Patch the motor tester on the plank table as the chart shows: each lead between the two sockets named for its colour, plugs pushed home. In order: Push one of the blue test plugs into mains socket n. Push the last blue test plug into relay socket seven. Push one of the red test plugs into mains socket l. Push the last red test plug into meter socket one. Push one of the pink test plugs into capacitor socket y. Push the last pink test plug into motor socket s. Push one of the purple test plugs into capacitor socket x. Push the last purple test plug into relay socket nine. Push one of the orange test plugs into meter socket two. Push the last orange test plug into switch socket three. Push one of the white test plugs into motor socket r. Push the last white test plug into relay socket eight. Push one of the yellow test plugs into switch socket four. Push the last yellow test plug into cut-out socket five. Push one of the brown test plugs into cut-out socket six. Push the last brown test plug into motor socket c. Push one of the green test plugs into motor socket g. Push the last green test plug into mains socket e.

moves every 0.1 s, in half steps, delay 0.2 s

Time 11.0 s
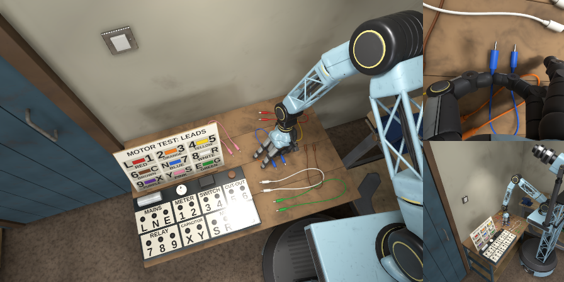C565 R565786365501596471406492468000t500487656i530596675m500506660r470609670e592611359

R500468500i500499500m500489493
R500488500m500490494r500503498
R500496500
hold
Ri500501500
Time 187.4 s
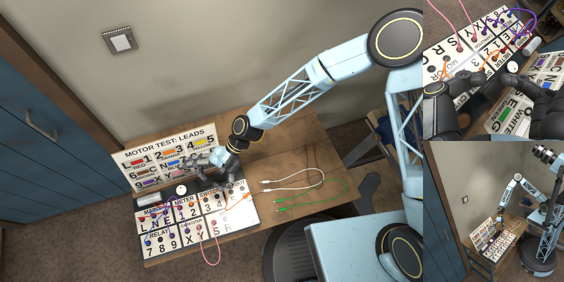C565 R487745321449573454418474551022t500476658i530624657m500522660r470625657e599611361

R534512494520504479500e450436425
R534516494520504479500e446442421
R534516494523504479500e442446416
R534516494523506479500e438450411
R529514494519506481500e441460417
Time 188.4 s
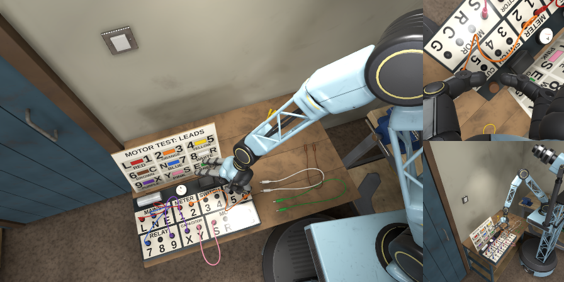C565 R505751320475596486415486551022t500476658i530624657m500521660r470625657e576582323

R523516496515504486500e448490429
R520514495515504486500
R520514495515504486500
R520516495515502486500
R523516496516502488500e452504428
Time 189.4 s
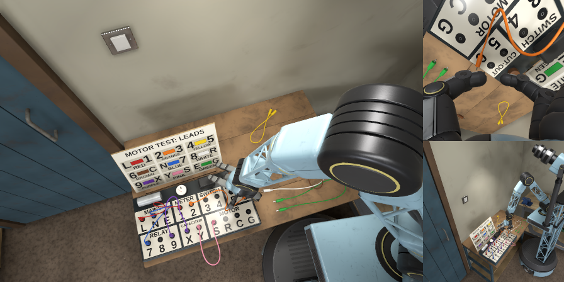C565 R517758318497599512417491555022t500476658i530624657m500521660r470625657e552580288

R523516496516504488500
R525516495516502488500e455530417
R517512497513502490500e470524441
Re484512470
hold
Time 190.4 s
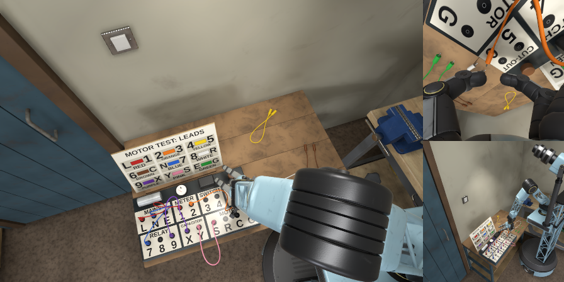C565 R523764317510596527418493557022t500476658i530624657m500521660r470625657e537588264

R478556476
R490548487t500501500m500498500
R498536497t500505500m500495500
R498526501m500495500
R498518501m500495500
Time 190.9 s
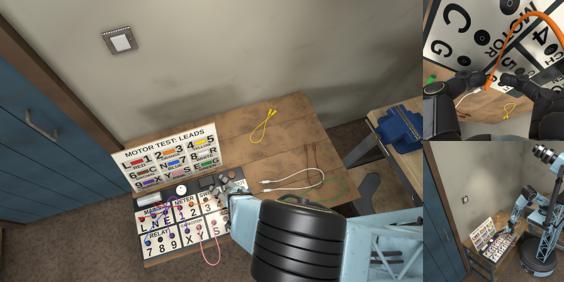C565 R518776311506596529418488556021t500476658i530632649m500521660r470625657e527599258

Rt500504500m500495500
Rm500495500
Rt500504500m500495500
Rt500504500m500495500
Rt500504500m500495500
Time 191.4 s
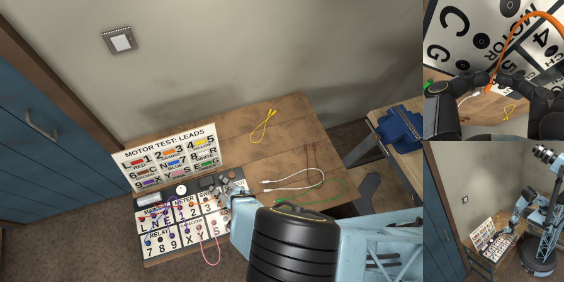C565 R518777311503595530419485556008t500482658i530633649m500513660r470625657e525601255

Rt500505500m500495500
Rt500505499m500495500
Rt500499499m500495500
Rt500503498m500495497r500499500
R501506502t500508495m500487492r500496503
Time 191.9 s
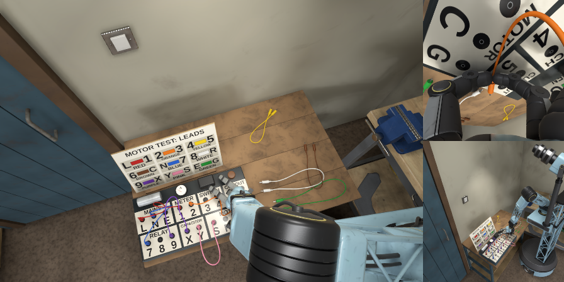C565 R518777311503596529419485556000t500487659i530633648m500508661r470625657e525601255

R501498502t500514492m500481486r500493506
R501482502t500515491i500491509m500479485r500492506
R503462501m500481487r500492506
R502442503i500493507r500492506
R503434501i500493506r500492505
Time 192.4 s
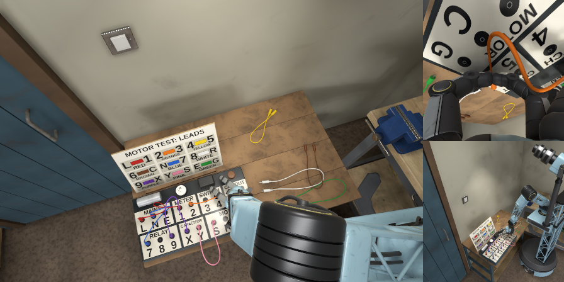C565 R518774311507596528418489556000t500488657i530627655m500505659r470617663e527599257

R502448499i500493506r500492505
R500468500i500492506r500492505
R500486500i500492506r500492505
Ri500492506r500492505
R500500500t500510493i500492505m500484489r500491504
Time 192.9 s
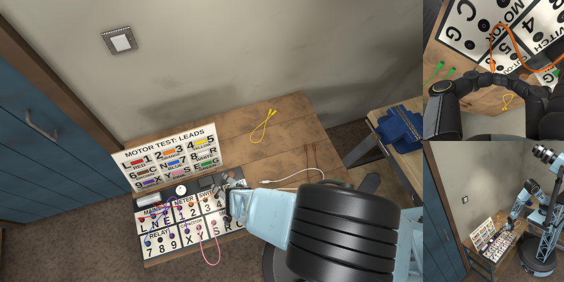C565 R518761311509596527418492556000t500488657i530617664m500505659r470606670e538587259

Rt500506496i500492505m500490493r500491504
R502500503t500504497i500493504m500494495r500493503
R512502516t500499498i500501499m500500497r500505498
R521504532t500491500i500512492m500511500r500520489
R524506539t500486500i500518487m500518501r500523486
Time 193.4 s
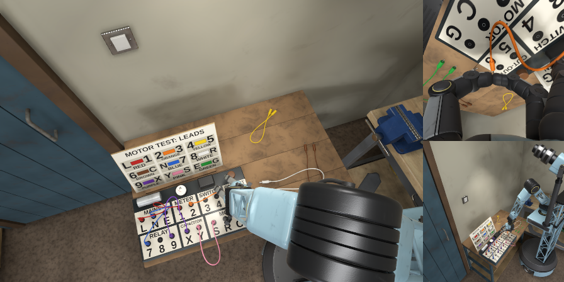C565 R519761312510596527418493556000t500488657i530605671m500506659r470594676e538587260

R524504537t500487501i500516488r500521486
R516502523r500514489
Rt500497501m500503501r500509493
hold
Rm500499500
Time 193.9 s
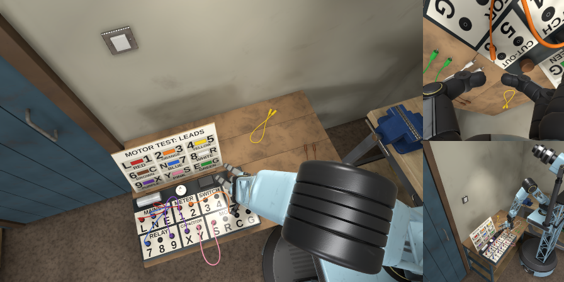C565 R524762320510596527418493556026t500475657i530624658m500524660r470621660e538587266

R499502498t500501500
R496508493
R493518485500498500500m500499500
R486534473500496500500t500501500
R480546463500496500500m500499500
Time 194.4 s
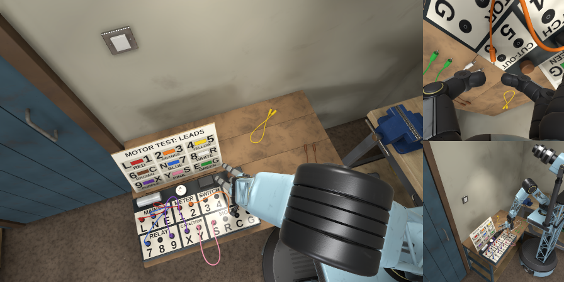C565 R523763319510596527418493556025t500475658i530624657m500523660r470625657e537588266

R479550466m500499500
R486548473500498500500t500501500
R495540487
R498530497
R500516500
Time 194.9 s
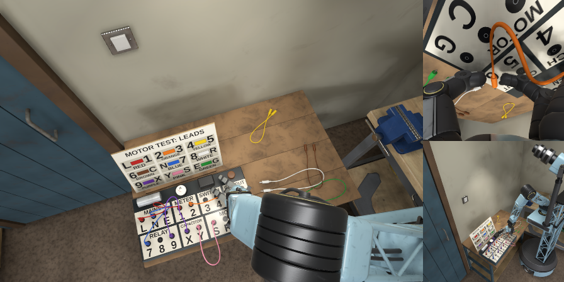C565 R519776311510596527416493554023t500476658i530624657m500522660r470625657e528598259

hold
Rt500499502
Rt500499503
Rm500499500
Rt500502502m500495500
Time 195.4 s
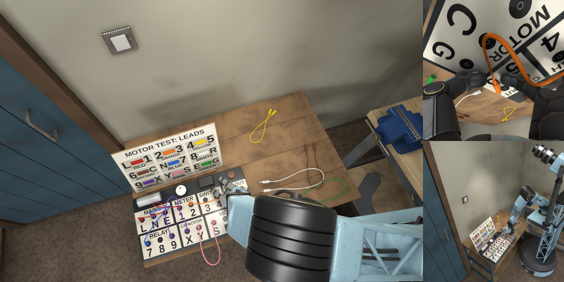C565 R519778311510596527416494554021t500477656i530624657m500522660r470625657e525601260

Rt500503502
Rm500495500
Rt500503502m500495500
Rt500503501m500495500
Rt500503501m500495500
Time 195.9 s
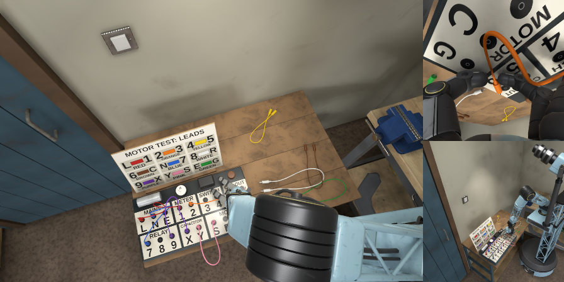C565 R519778311510596526416494554015t500479657i530624657m500517660r470625657e526601260

Rt500504501m500495500
Rm500495500
Rt500504501m500495500
Rt500504501m500495500
Rt500505501m500495500
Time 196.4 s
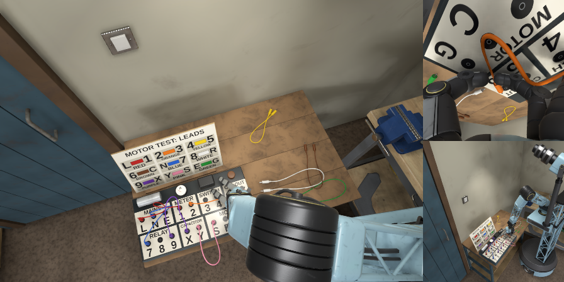C565 R519778311510596526416494554006t500480657i530624657m500510660r470625657e526601260

Rm500495500
hold
Rt500505501
Rt500505500
hold
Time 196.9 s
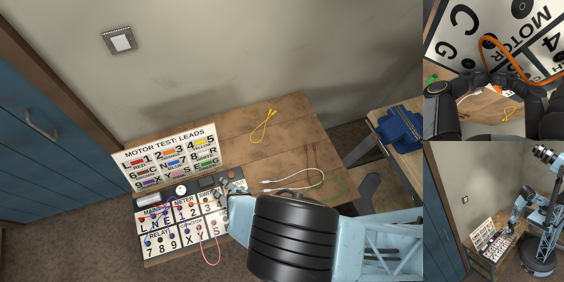C565 R520778310510596526416494554000t500482658i530624657m500504661r470625657e526601260

Rt500505500
Rt500505500
hold
Rt500502500
Rt500504498i500498502m500492495r500499501
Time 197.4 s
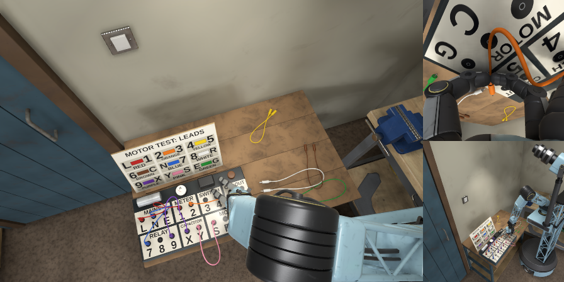C565 R519778310510596526416494554000t500484658i530624657m500504661r470625657e526601260

Rt500509495i500493506m500485490r500495504
Rt500513493m500479485r500491507
R497506502501500502500i500493506r500492507
R497502502i500492506r500492506
R497494502i500492506r500492506
R499476503t500513493i500492506r500492506
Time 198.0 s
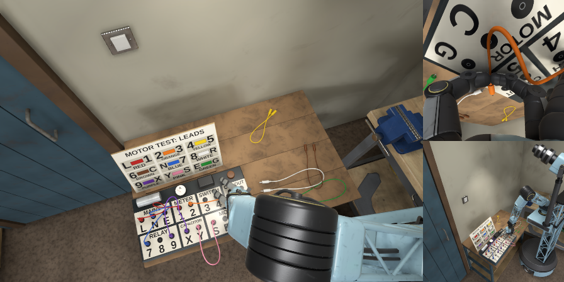C565 R519778311509596527416493554000t500484657i530619662m500503660r470617663e526601260

R503458501t500513493i500492505r500492505
R503440501t500512493i500492505m500481486r500493504
R500434500t500509496i500493504m500486491r500496502
R500446500t500507497i500492505m500489493r500495503
R500466500t500508496m500487491r500494503
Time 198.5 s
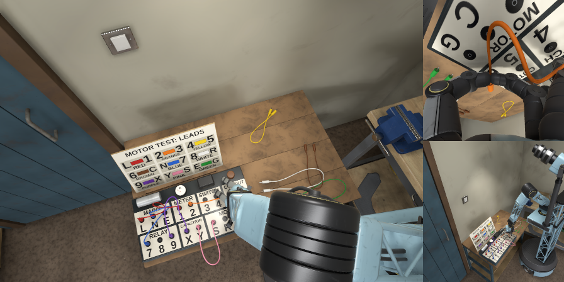C565 R519769311509596527416492554000t500485658i530608670m500503661r470606671e532594259

R500484500i500495503
Rt500507497i500498501m500490493
Rr500497501
Rr500497501
Rr500497501
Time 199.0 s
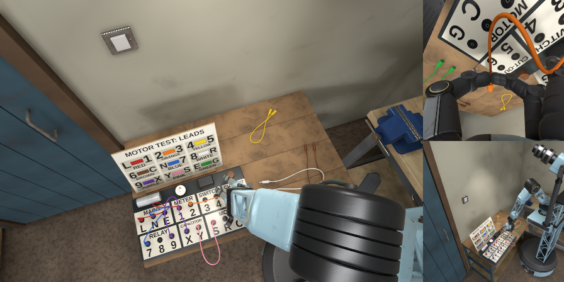C565 R519761311509596527416493554000t500484658i530600675m500503661r470598675e539586259

Rt500506496r500498501
R500482500t500505497m500490494
R498456501m500491494
R493432497496498505500m500492495
R485416495489498509500t500504498m500493495
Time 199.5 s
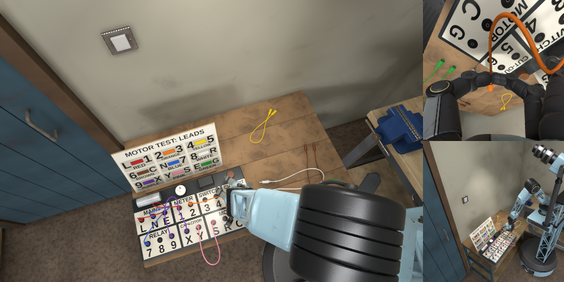C565 R519760311509596527416493554000t500485658i530600675m500504661r470595676e540585259

R478426494485498514500
R474458492483496515500t500505497m500492494e560464553
R473482490483496515500m500491494e538482552
R472488491483498515500m500490493e531488556
R473486493483498515500t500506497m500489493e533490559
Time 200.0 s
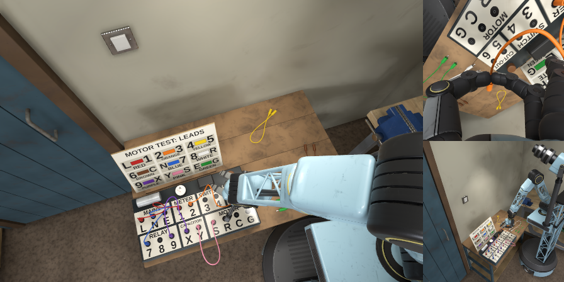C565 R514742309499598518416490553000t500485658i530600675m500504661r470595677e559571268

R474488492483496515500t500507496m500489492e531494563
R474494492483496515500e526498563
R477498493483498515500e522502564
R477502493485498514500
R477502493485498514500
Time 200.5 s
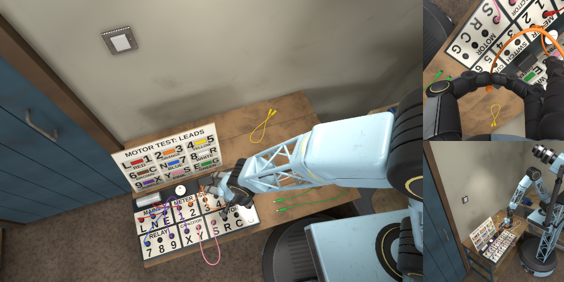C565 R506740307486599504416486552000t500485658i530600675m500504661r470595677e567569282

R478502494485498514500e525512573
R478500494486498515500e525514573
R477500493486496515500e526518578
R477502493485496514500
R477502493485498514500
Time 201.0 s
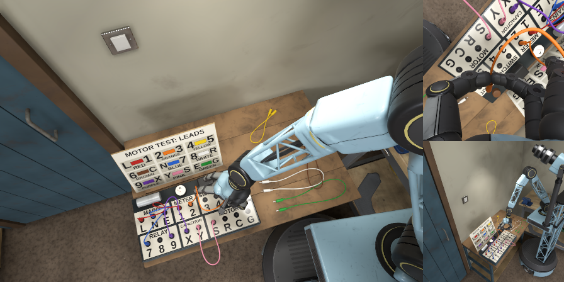C565 R500740304474596491417482552000t500485658i530600675m500504661r470595677e572571299

R476502491484498516500e532534593
R476502491484498516500
R474502492484498516500
R474502492484496516500
R474502492482496517500e539562600
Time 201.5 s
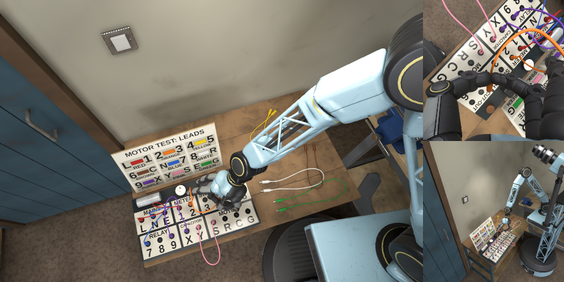C565 R493740302462590478418478552000t500485658i530600675m500504661r470595677e579578320

R474502492482498517500
R474508492484498516500
R477516493484498516500
R476524491484498516500
R476526491486498515500
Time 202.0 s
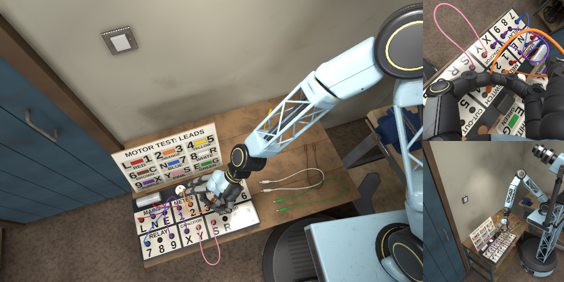C565 R485740299450579465420473553000t500485658i530600675m500504661r470595677e588594344

R476526491486498515500t500506497m500489493
R481540500488498512500t500505497m500490494
R492560514
R498564520498500504500t500504498i500499500m500492495r500499500
R501554525t500503498i500501499m500494496r500502499
